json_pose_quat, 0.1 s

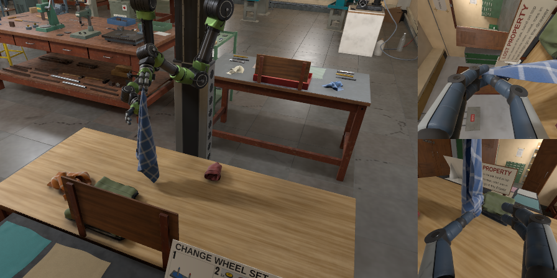R 536 -30 1030, 89 42 -17, 45 -86 24, 49, tips 0 -34 145, 12 33 147, -12 32 147. L 638 92 1269, 90 43 -11, -9 -6 -99, 0, tips 0 0 143, 12 -5 149, -12 -1 145. Base. Camera 1743 806 1832, -80 -29 -53, -36 93 3
{"right": {"position": [0.536, -0.030, 1.030], "rotation": [0.065, -0.720, -0.257, -0.641], "gripper": 0.049, "thumb": [0.000, -0.034, 0.145], "index": [0.012, 0.033, 0.147], "middle": [-0.012, 0.032, 0.147]}, "left": {"position": [0.638, 0.092, 1.269], "rotation": [0.563, -0.632, 0.392, -0.360], "gripper": 0.000, "thumb": [0.000, 0.000, 0.143], "index": [0.012, -0.005, 0.149], "middle": [-0.012, -0.001, 0.145]}, "base": [0.000, 0.000, 0.000]}

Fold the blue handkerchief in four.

{"right": {"position": [0.541, -0.022, 1.023], "rotation": [0.031, -0.711, -0.255, -0.655], "gripper": 0.050, "middle": [-0.012, 0.033, 0.147]}, "left": {"position": [0.641, 0.090, 1.271], "rotation": [0.610, -0.639, 0.337, -0.326], "thumb": [0.000, -0.024, 0.127], "index": [0.012, 0.021, 0.133], "middle": [-0.012, 0.019, 0.134]}}
